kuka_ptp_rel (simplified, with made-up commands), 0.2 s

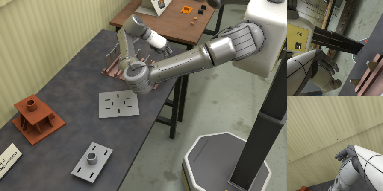R joints 55 30 -3 105 -124 77 -110, 655 -33 503, 13 88 -46, 99 -10 10, 104, tips 9 -10 133, 25 112 135, 7 113 135, -11 113 131. L joints 50 47 -52 91 -65 93 42, 479 103 166, 3 -53 -85, 100 6 0, 23, tips 15 -31 134, 26 -70 136, 7 -70 135, -11 -43 72. Torso joints 810. Camera -120 1122 1037, 41 -58 -71, -82 -58 0

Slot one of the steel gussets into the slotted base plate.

R: PTP_REL {A1 -0.02, A2 0.01, A3 0.01, A4 -0.05, A5 0.03, A6 -0.03, A7 -0.05}
L: PTP_REL {A1 1.25, A2 -1.66, A3 -1.96, A4 -1.31, A5 -1.76, A6 0.11, A7 1.78}
L: GRIP(22.8)
